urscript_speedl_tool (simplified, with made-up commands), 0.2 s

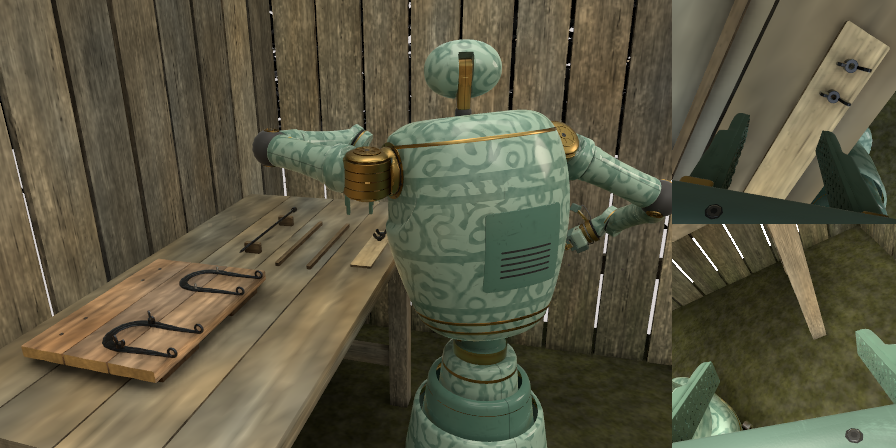R 637 721 1665, -78 54 31, 44 13 89, 110. L 45 535 1594, 0 100 6, 100 0 -6, 55. Base. Camera 1448, -2 34 94, 100 5 0

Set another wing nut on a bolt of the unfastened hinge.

right: speedl(in_tool([0.000, 0.000, 0.000, 0.00, 0.00, 0.00]), a=5)
right: rq_move(0)
left: speedl(in_tool([0.066, 0.159, 0.084, 0.00, -0.21, 0.36]), a=5)
left: rq_move(129)
set_base([0.000, 0.000, 0.00])
